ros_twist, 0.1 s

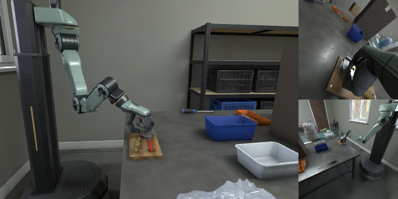R 462 -505 29, 10 -11 -99, 97 -21 12, 4, tips 22 40 128, 24 71 130, 8 54 75, -13 52 67. Base. Camera 316 -1266 361, 22 95 -22, 97 -22 1

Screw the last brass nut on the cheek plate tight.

twist: {linear: {x: 0.004, y: 0.002, z: 0.000}, angular: {x: -0.17, y: 0.19, z: 1.56}}
gripper: {position: 0.004}
thumb: {thumb_x: 0.000, thumb_y: 0.000, thumb_z: 0.000}
index: {index_x: 0.000, index_y: 0.000, index_z: 0.000}
middle: {middle_x: 0.000, middle_y: 0.000, middle_z: 0.000}
ring: {ring_x: 0.000, ring_y: 0.000, ring_z: 0.000}
cmd_vel: {linear: {x: 0.000, y: 0.000}, angular: {z: 0.00}}
